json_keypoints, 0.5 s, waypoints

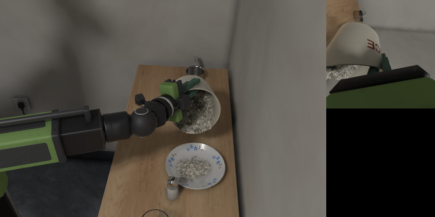R 256 782 1079, -24 96 -14, -33 6 94, 12. Camera 838 173 1719, -58 48 -66, 64 77 0
{"arm": {"points": [284.8, 666.7, 1095.8, 261.3, 781.1, 1064.0, 250.9, 782.9, 1094.0]}}

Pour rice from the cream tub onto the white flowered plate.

{"arm": {"points": [278.2, 671.0, 1095.3, 252.5, 784.8, 1065.5, 244.9, 786.3, 1084.5]}}
